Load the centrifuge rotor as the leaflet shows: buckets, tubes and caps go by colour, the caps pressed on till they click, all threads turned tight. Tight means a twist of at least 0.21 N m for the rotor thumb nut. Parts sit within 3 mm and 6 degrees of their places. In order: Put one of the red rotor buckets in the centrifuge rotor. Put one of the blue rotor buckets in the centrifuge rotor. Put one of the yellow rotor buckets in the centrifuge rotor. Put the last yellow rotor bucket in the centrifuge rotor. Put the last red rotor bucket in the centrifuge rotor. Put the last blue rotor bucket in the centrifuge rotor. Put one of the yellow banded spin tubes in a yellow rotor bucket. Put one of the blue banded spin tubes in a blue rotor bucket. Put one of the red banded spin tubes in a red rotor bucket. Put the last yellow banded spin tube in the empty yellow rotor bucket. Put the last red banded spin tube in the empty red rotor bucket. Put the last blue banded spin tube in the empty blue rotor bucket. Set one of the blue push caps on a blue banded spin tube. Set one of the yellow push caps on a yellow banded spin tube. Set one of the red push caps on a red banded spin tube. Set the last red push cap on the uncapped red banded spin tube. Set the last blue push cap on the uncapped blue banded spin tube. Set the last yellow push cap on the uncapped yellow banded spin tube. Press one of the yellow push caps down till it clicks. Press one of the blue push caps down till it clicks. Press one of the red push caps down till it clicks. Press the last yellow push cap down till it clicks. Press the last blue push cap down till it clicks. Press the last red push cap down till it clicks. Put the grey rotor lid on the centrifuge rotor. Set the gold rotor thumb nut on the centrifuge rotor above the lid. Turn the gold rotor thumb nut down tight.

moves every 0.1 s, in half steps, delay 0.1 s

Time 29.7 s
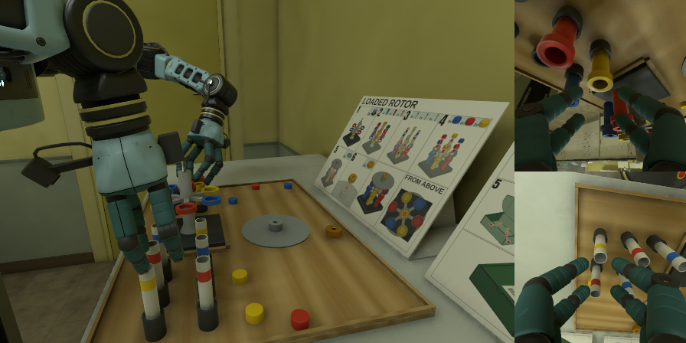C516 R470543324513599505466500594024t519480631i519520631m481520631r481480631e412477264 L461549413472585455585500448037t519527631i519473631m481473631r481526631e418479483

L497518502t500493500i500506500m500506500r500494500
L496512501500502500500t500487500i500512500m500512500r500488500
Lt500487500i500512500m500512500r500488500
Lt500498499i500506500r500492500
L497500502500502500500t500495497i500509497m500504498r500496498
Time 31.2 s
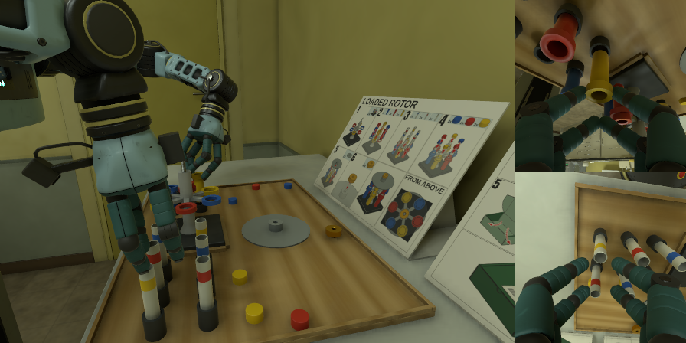C516 R470543324513599505466500594024t519480631i519520631m481520631r481480631e412477264 L461544413472585456584500447024t519519631i519479631m481494626r481506626e418478483

L525406436500520500500e538466434
L536424415500528500500e549480403
L539444406498530501500e554488379
L537464407498530501500e547502372
L530484423500524500500e535508384
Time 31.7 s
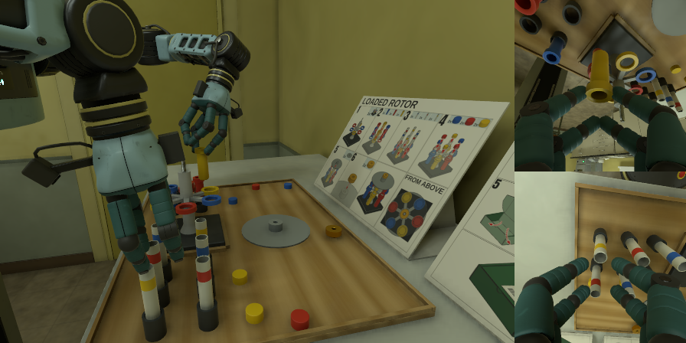C516 R470543324513599505466500594024t519480631i519520631m481520631r481480631e412477264 L467527399465585461575501434024t519519631i519479631m481494626r481506626e425471470

L519500446499516498500
L510506470499510498500
L503506488
hold
hold
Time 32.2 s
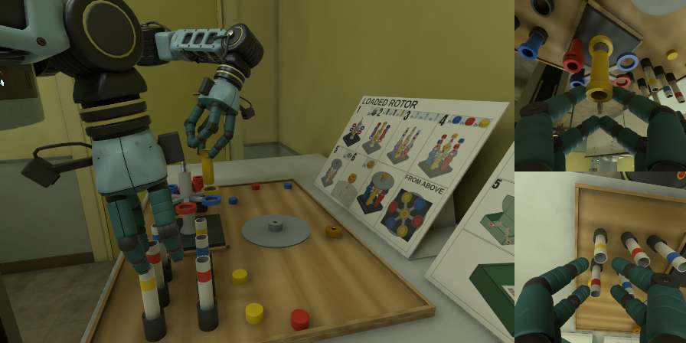C516 R470543324513599505466500594024t519480631i519520631m481520631r481480631e412477264 L471527390461585464568500426024t519519631i519479631m481494626r481506626e429472453

L496500501
hold
hold
L500502503
L500508503503500500500
L500518503
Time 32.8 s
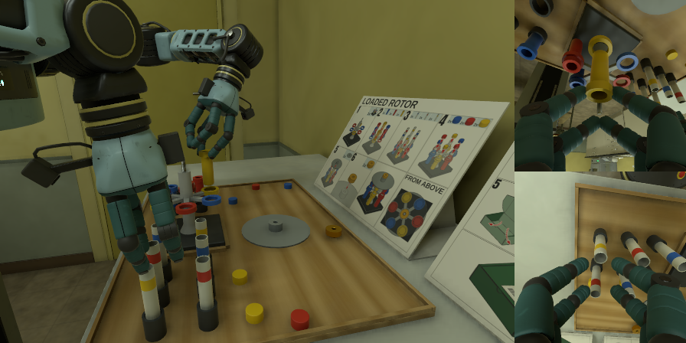C516 R470543324513599505466500594024t519480631i519520631m481520631r481480631e412477264 L471527390461585464568500426024t519519631i519479631m481494626r481506626e429473453

L498528501
L498546501501500502500
L500560503
L498568504500500500500t500487496
L497564502
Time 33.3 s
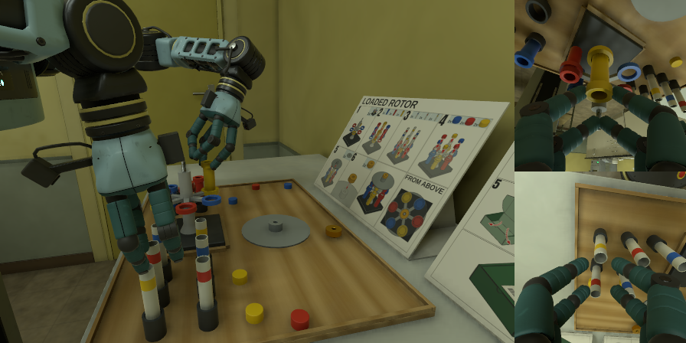C516 R470543324513599505466500594024t519480631i519520631m481520631r481480631e412477264 L471534390460585465568502426024t519519631i519479631m481494626r481506626e430476451

L497550502
L497534502
hold
hold
hold
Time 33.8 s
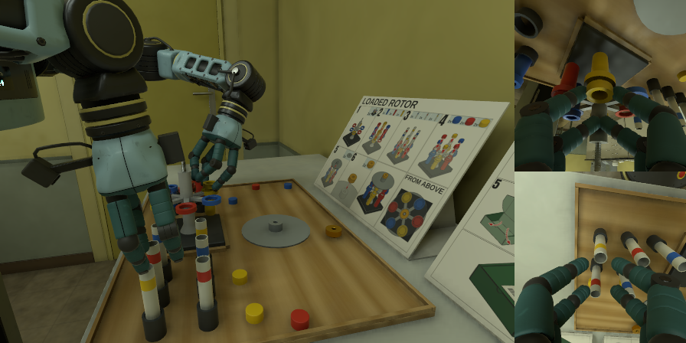C516 R470543324513599505466500594024t519480631i519520631m481520631r481480631e412477264 L471544390460585465568502426024t518519631i519479631m481494626r481506626e430482450

hold
hold
hold
hold
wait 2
L497498502500498500500t500493498i500512496m500502499r500497499
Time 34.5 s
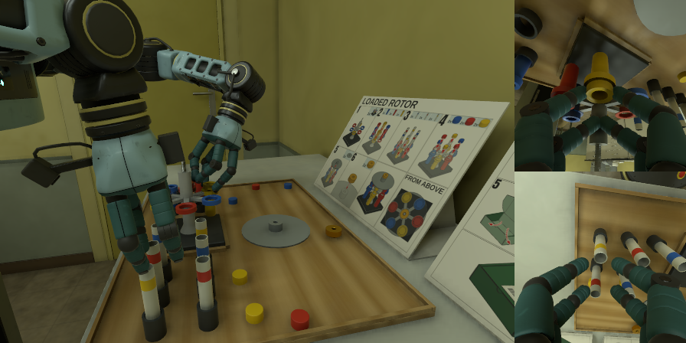C516 R470543324513599505466500594024t519480631i519520631m481520631r481480631e412477264 L471545390460585465568502426024t518519631i519479631m481494626r481506626e430482450

Lt500499500i500499500m500501500r500501500
L497498502500496500500t500502500i500498500m500498500r500502500
L497496502500496500500t500504500i500496500m500496500r500504500
L497484502500496500500t500507500i500494500m500488502r500512502
L496472505500496500500t500507500i500494500m500486504r500514504
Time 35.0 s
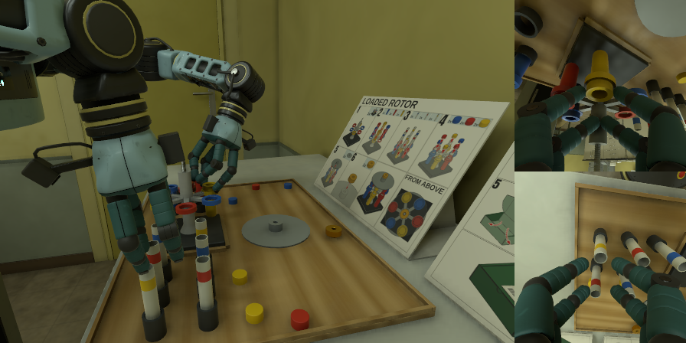C516 R470543324513599505466500594024t519480631i519520631m481520631r481480631e412477264 L471544390461585465569502428030t518522631i519476631m481491626r481509627e430481450

L490464520504492495500t500503500i500498500m500486504r500514504
L480466540510484490500m500490503r500510503
L469476566515474484500
L461488584521466482500m500496501r500504501
L458500597524462479500e457440605
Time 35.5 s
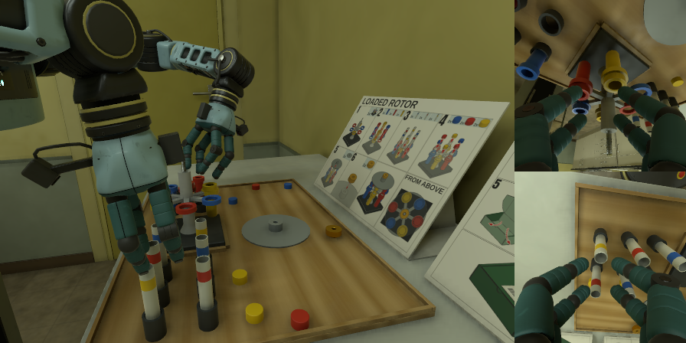C516 R470543324513599505466500594024t519480631i519520631m481520631r481480631e412477264 L469539397470589466576501435038t518527631i519473631m481476631r481524631e428475461

L456510598526462481500
L458518597527462482500r500501500
L458526594526462485500
L463534588526464488500
L469538576523470490500
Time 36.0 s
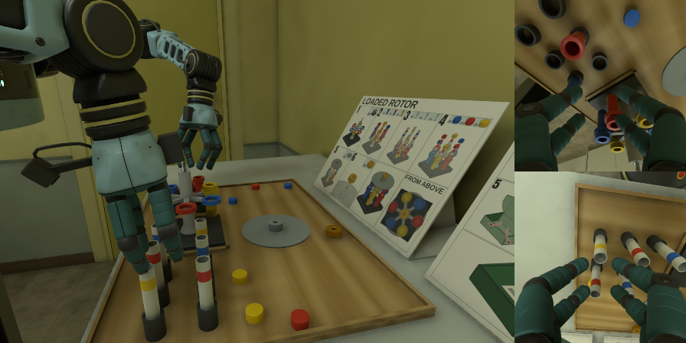C516 R470543324513599505466500594024t519480631i519520631m481520631r481480631e412477264 L461542417490597478591500459038t518527631i519473631m481474631r481526631e418464481

L478538554518480494500
L487532532512488496500
L492522513
L496510505
hold
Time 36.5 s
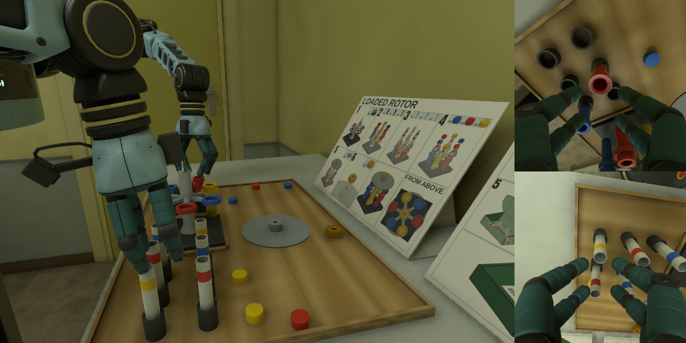C516 R470543324513599505466500594024t519480631i519520631m481520631r481480631e412477264 L458549426496599487596499471038t518527631i519473631m481474631r481526631e414462486

hold
L498504501
L498510501498498501500
L497520500
L497526500
L498526501
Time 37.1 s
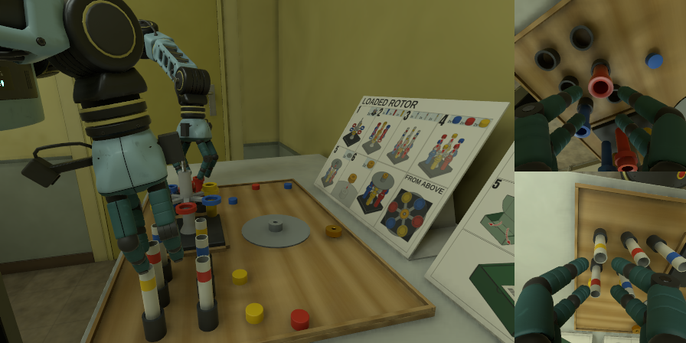C516 R470543324513599505466500594024t519480631i519520631m481520631r481480631e412477264 L458551425496599486596500471038t518527631i519473631m481474631r481526631e414463485

L498520501t500494500i500506500m500506500r500493500
L498512501500502500500t500488500i500512500m500512500r500487500
Lt500488500i500513500m500512500
Lt500496499i500504499m500503499r500497499
Lt500496497i500509496m500505497r500495497
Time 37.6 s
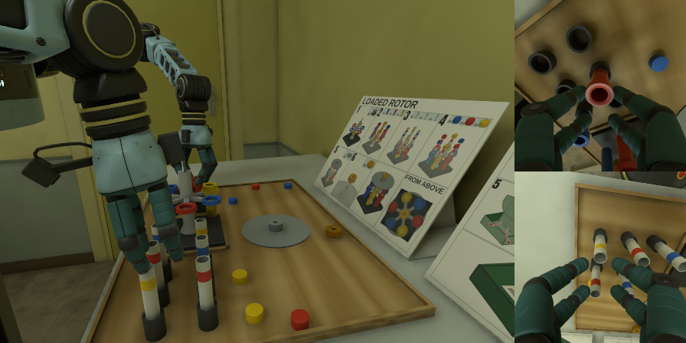C516 R470543324513599505466500594024t519480631i519520631m481520631r481480631e412477264 L458554425496599487596500470025t518519632i519478632m481484631r481516631e415465485

L497500502t500491495i500517492m500511494r500489494
Lt500488495i500521492m500515493r500484493
Li500519493r500488495
Lt500487496i500520493r500492497
L497490500m500506498r500495498
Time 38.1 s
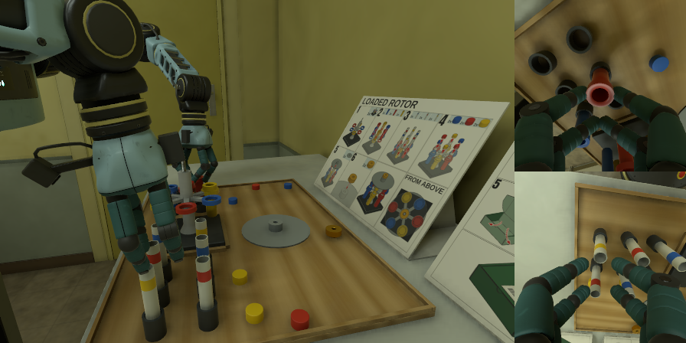C516 R470543324513599505466500594024t519480631i519520631m481520631r481480631e412477264 L458554426495599486596500470023t518519630i519480631m481493626r481506626e415465485

L498474501
L497450500e493472500
L497426500
L485412486500498500500
L466410465500494500500
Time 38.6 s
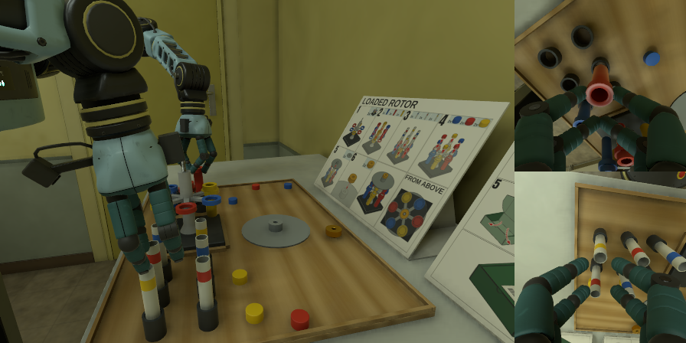C516 R470543324513599505466500594024t519480631i519520631m481520631r481480631e412477264 L458546425496599487596500471023t518519630i519479631m481494627r481506627e414462485

L446420438500488500500
L436434415500482500500
L436446398500476500500
L443454388500474500500
L460462380498472501500
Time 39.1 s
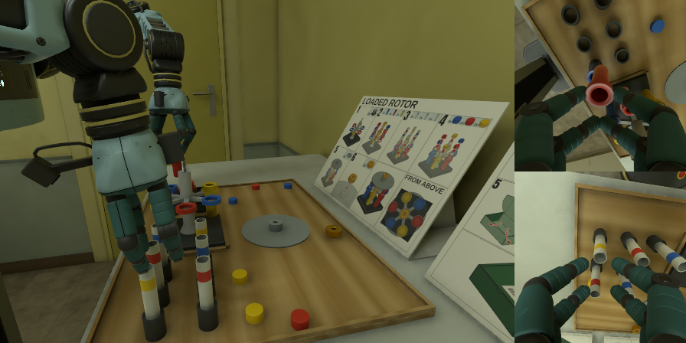C516 R470543324513599505466500594024t519480631i519520631m481520631r481480631e412477264 L448531411498599487598499481023t518519630i519479631m481494627r481506627e413452482

L481468374498470501500e538468401
L505476374498468501500
L532482376498468501500
L554488382498468501500
L575494391497470500500
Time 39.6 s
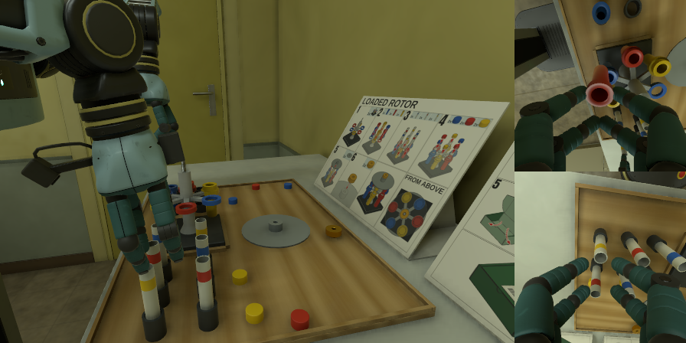C516 R470543324513599505466500594024t519480631i519520631m481520631r481480631e412477264 L447526385500599487600500503023t518519630i519479631m481494627r481506627e420446462

L585502403499474498500
L590510420498476497500
L577516440498482497500
L556520461498488497500
L533518480
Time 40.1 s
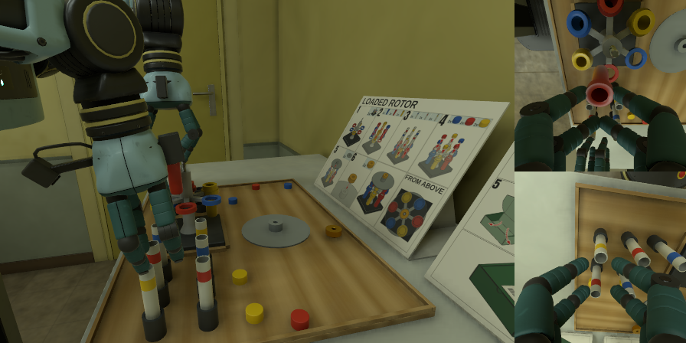C516 R470543324513599505466500594024t519480631i519520631m481520631r481480631e412477264 L464527367502599487598501520023t518519630i519479631m481494627r481506627e426453441

L515512494499496498500
hold
hold
hold
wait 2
L500506503
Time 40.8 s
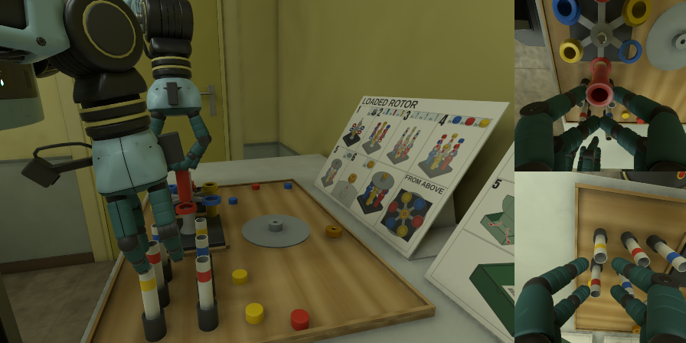C516 R470543324513599505466500594024t519480631i519520631m481520631r481480631e412477264 L467529365503599486598500522023t518519630i519479631m481494627r481506627e427456437

L500514503
L500532503
L498546501
L498558501
L498562501
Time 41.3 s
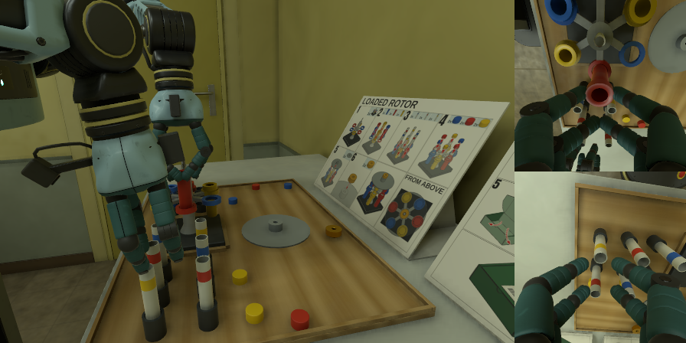C516 R470543324513599505466500594024t519480631i519520631m481520631r481480631e412477264 L467535366502599486598501522023t518519630i519479631m481494627r481506627e427458436

L498556501i500521491
L497550502
L498536501
L498524504
L498512501
